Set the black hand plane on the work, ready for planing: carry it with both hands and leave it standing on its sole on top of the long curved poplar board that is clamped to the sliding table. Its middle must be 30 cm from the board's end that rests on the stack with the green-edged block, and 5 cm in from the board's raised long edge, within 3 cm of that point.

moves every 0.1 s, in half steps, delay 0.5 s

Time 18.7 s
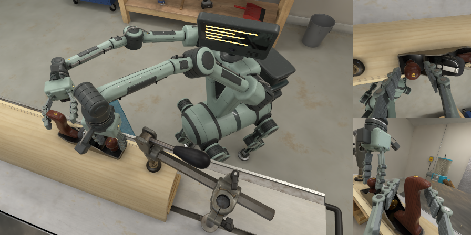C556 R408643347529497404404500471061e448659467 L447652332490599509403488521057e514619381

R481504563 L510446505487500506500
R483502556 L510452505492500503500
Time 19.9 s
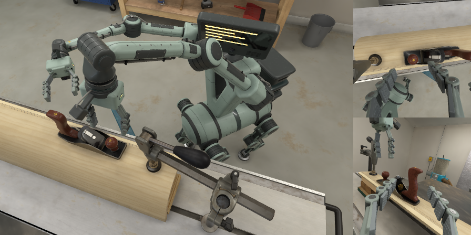C556 R401644373529497404404500471075e444661489 L451631334484598493404486524075e519613384

hold
hold
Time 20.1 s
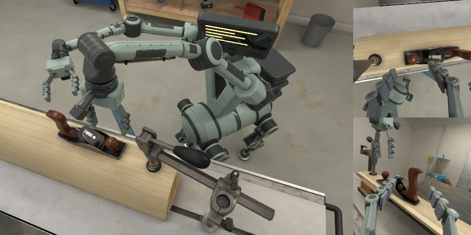C556 R400644373529497404404500471075e444661489 L451631334484598493404486524075e519613384

hold
hold
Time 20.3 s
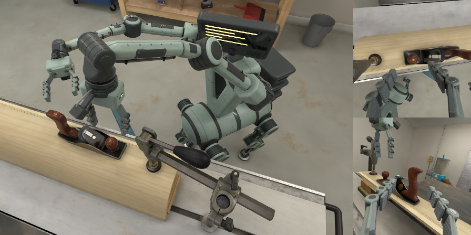C556 R400644373529497405404500470075e444661489 L451631334484598493404486524075e519613384

hold
hold
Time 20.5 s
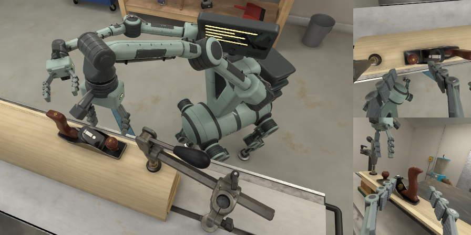C556 R400644373529497405404500470075e444661489 L451631334484598493404486524075e519613384

hold
hold
